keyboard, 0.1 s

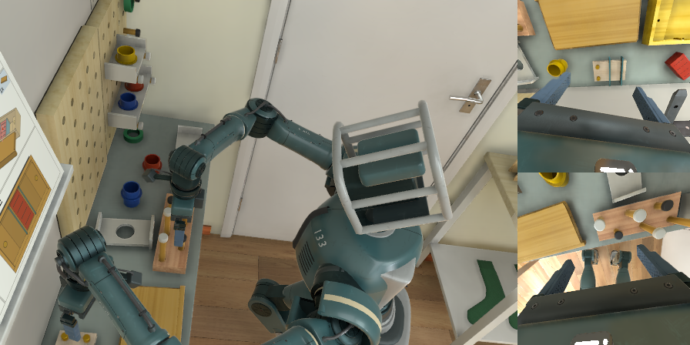R -19 922 685, 0 100 1, 0 -1 100, 110. L -168 890 430, 0 100 0, -28 0 -96, 110. Base. Camera 1133, 13 72 68, 98 -18 0

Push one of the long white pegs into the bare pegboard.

R> a5 f7 w1 x40
